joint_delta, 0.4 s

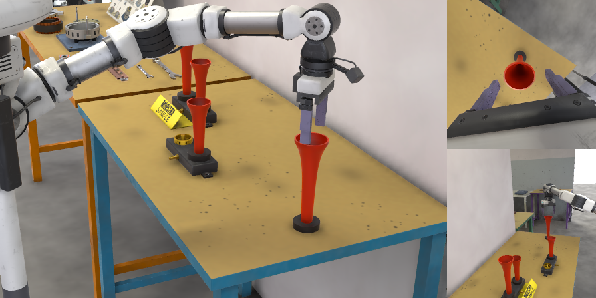R joints 24 112 97 55 67 97 -2, 629 -512 236, -1 0 -100, -98 -22 1, 96. Torso joints 641. Base. Camera -636 -1184 826, 74 53 -41, 58 -81 1

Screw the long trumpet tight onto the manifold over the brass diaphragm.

R483486504529508478493489 B500500500
